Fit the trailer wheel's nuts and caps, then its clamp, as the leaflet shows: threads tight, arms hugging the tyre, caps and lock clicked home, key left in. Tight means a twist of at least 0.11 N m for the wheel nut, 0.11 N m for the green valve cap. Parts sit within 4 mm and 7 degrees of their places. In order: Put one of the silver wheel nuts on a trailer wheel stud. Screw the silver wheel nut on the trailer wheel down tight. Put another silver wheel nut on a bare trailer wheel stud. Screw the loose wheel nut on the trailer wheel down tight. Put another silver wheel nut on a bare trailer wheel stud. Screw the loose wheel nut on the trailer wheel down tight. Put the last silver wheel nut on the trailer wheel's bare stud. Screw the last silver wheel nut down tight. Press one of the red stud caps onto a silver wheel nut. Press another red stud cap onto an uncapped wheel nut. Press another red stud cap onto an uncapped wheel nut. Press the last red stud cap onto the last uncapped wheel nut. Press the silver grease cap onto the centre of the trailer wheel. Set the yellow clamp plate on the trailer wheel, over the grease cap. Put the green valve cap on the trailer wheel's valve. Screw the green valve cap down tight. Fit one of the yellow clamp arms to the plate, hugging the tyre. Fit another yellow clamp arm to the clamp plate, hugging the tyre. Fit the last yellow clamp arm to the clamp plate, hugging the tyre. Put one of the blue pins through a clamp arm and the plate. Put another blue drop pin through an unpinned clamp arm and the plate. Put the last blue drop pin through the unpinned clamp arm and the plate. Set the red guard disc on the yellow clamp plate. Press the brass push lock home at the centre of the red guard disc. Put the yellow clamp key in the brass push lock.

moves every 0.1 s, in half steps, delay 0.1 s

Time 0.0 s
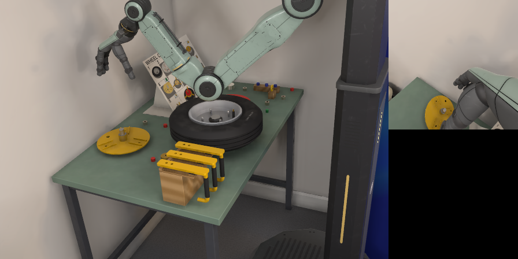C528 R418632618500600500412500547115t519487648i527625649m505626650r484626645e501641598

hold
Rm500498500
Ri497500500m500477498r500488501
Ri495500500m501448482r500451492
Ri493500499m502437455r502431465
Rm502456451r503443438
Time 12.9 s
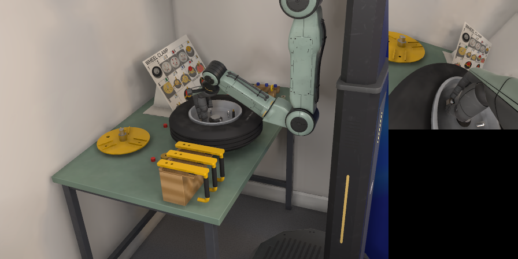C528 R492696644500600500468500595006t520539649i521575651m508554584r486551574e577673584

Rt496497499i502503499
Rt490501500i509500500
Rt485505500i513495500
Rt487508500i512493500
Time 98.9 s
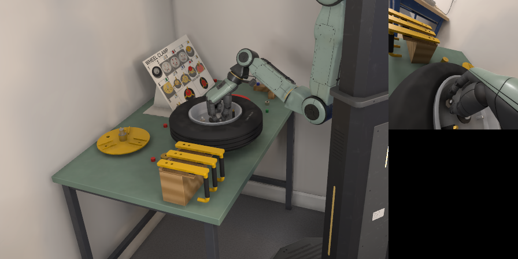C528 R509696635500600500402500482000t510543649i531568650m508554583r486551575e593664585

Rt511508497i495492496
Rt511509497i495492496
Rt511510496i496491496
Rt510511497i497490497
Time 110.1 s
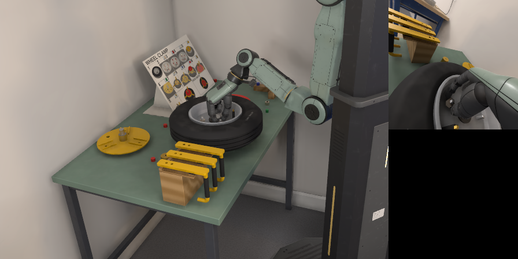C528 R509696636500600500402500482000t506544648i535568649m508554583r486551575e593664585

Rt510507500i496492498
Ri496493498
Rt510506498i496493497
Rt510507498i495493497
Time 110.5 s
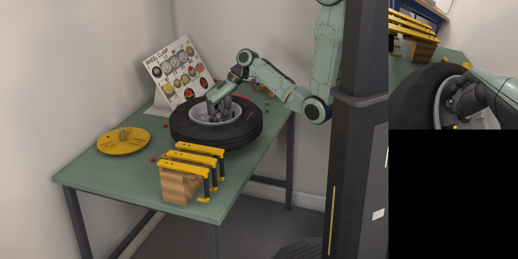C528 R509696636500600500402500482000t509544649i532568650m508554583r486551575e593664585

R500502500t511507497i495492496
Rt511508497i495492496
Rt511509497i495491496
Rt510510497i495490497
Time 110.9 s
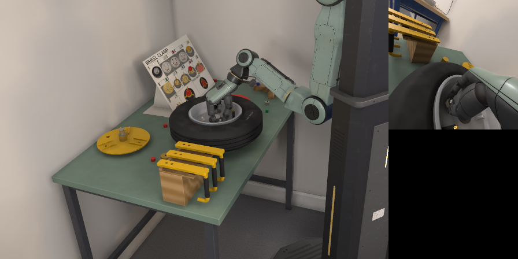C528 R509696636500600500402500482003t515540649i526571650m508554583r486551575e593664585

Rt509511497
Rt503500500i498501500
Rt501497499i500503499
Rt500495499i500504499
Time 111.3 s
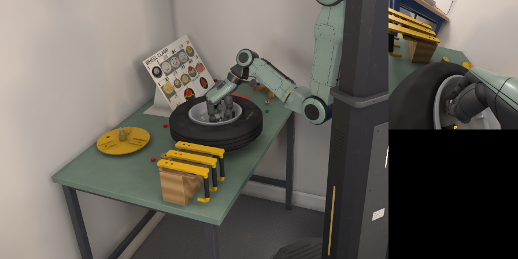C528 R509696636500600500402500482007t520538649i521574650m509554583r486551575e593664585

Rt497497500i503502500
Rt491500500i508500500
Rt487505500i512496500
Rt488507500i512493500
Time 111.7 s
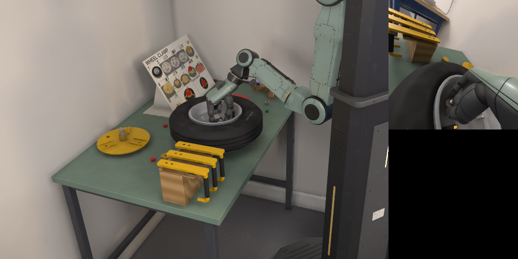C528 R509696636500600500402500482010t514536649i528576650m508554583r486551575e593664584

Rt495508500i506493500
Rt503509500i499491499
Rt508511499i494489497
Rt508510499i494490497
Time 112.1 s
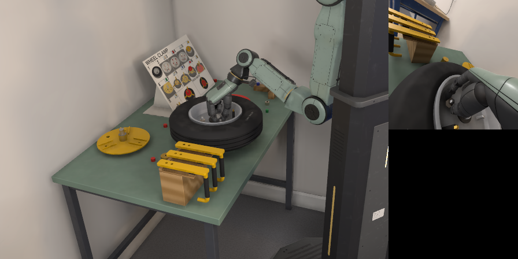C528 R509696636500600500402500482000t507545649i535566650m508554583r486551575e593664584

Rt509506499i496493497
Rt510506499i496493497
Rt511506498i496493497
Rt510507498i495493497
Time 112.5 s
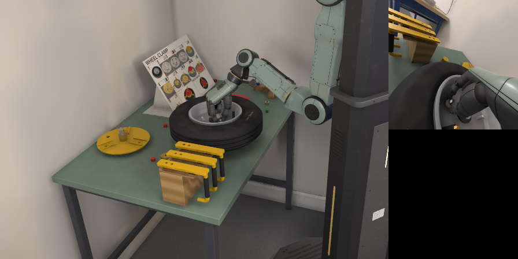C528 R509696636500600500402500482000t510543649i532568650m508554583r486551575e593664584

Rt511508497i495492496
Rt511509497i495491496
Ri495491496
Rt509511497
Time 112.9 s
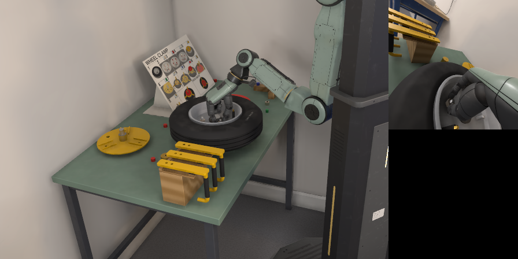C528 R509696636500600500402500482004t516540649i524572650m508554583r486551575e593664585

hold
Rt503498500i499502500
Rt501495499i499504500
Rt499496499i501504500
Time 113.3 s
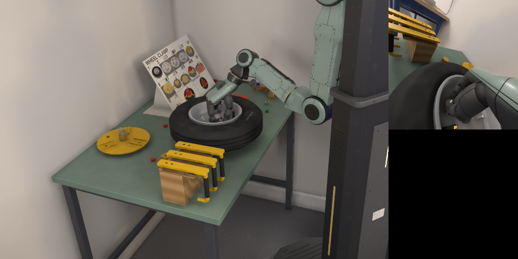C528 R509696636500600500402500482008t520537649i522575650m509554583r486551575e593664585

Rt493498500i506501500
Rt488503500i511497500
Rt486507500i512494500
Rt491508500i508493500
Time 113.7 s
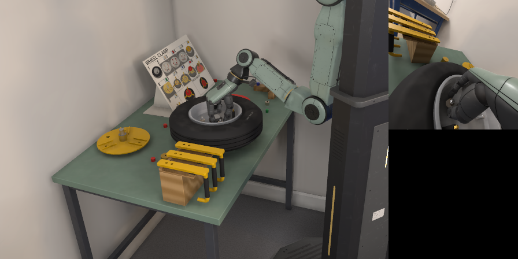C528 R509696636500600500402500482008t511537649i531574650m508554583r486551575e593664585

Rt499508500i501492499
Rt507510499i496490498
Rt510511499i495489497
Rt510506499i496493497
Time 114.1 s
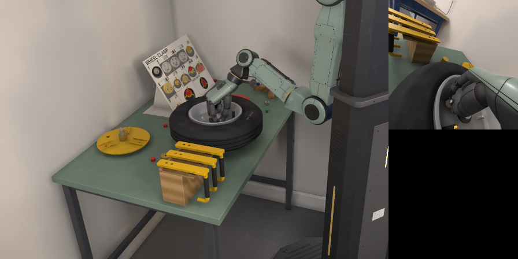C528 R509696636500600500402500482000t507546649i534566650m508554583r486551575e593664585

Ri496493497
Rt510506499i495493497
Rt510507498i495493497
Rt511507497i495493496
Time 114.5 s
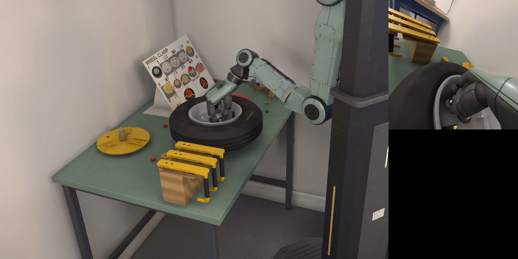C528 R509696635500600500402500482000t510543649i530569650m508554583r486551575e593664585

Rt512508497i495492496
Rt511509497i495491496
Rt510510497i496490497
hold
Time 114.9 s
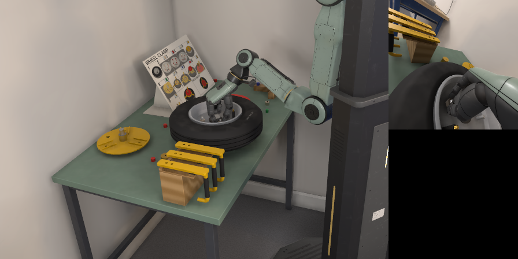C528 R509696636500600500402500482004t518540649i523572650m508554583r486551575e593664585

Rt503499500i498501500
Rt501496500i499504500
Rt500495500
Rt496497500i504502500
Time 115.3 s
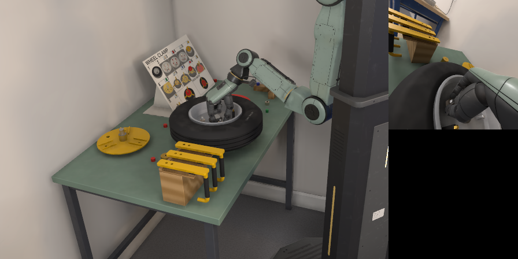C528 R509696636500600500402500482009t520536649i521576650m509554583r486551575e593664585

Rt490501500i509499500
Rt487506500i513495500
Rt489508499i511493499
Rt496508499i504493499
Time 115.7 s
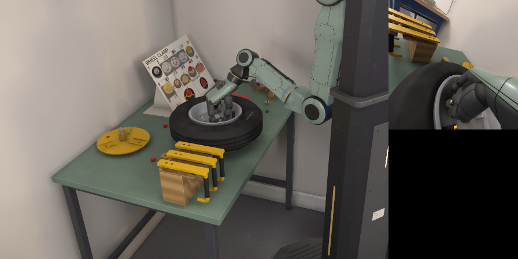C528 R509696636500600500402500482006t508538649i534573650m508554583r486551575e593664584

Rt503509499i497491498
Rt508511499i494489497
Rt510507500i495492498
Ri496493498
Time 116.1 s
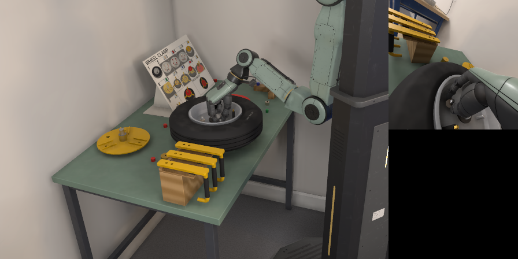C528 R509696635500600500402500482000t508545649i533567650m508554583r486551575e593664584

Rt510506499i496493497
R500502500t510507498i496493497
Rt510507497i495492496
Rt511508497i495492496
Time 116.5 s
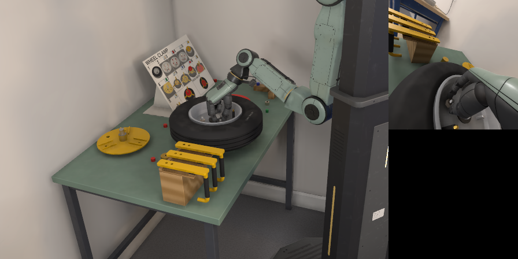C528 R509696636500600500402500482000t511543649i531569650m508554583r486551575e593664585

Rt511509497i495491496
Rt510510497i495491497
Rt509511497
Rt504500500i497500500
